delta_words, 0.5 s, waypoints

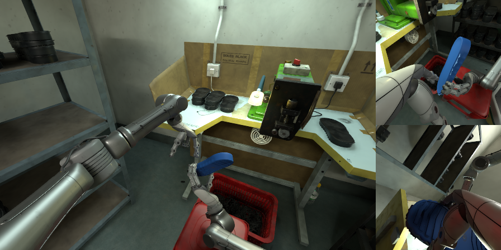R 61 596 548, 9 -34 94, -82 -56 -13, 98, tips 9 -7 133, 26 110 136, 6 104 136, -11 103 131. L -13 506 556, -14 87 -47, -83 -36 -43, 104, tips 9 10 133, 26 -112 135, 7 -113 135, -11 -43 71. Base. Head 0 32. Camera 1279, 0 54 84, 100 0 0

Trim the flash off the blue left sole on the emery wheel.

R right 139 away 43 tipnear 6 cw 11 tipleft 17 close 15t497534502i499484503m500490500r501496501 L left 10 up 5 near 1 tipaway 0t500500500i500501501m500499500r500500499 B500500500
